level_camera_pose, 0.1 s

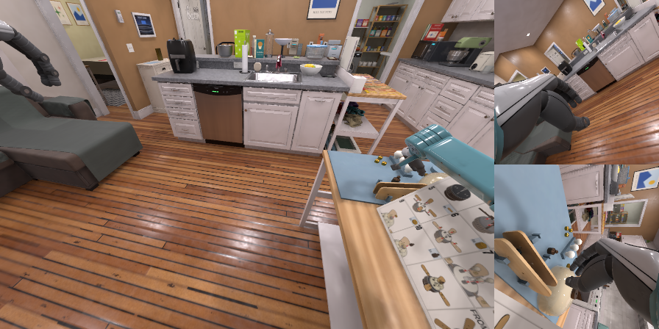R 618 389 448, 63 76 -18, 25 3 97, 14, tips 16 32 125, 21 62 125, 4 61 125. L -387 81 334, -1 94 34, 5 34 -94, 33, tips 15 -23 124, 21 -71 125, 4 -71 125. Base. Head 0 39. Camera 544, 0 63 78, 100 0 0
R655597362563576482525503597014t500500500i500500500m500500500 L403520334499594534505534406033t500500500i500500500m500500500 B500500500 E500500

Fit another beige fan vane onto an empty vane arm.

R655603362563576482524503597014m500499500 Lt500501500
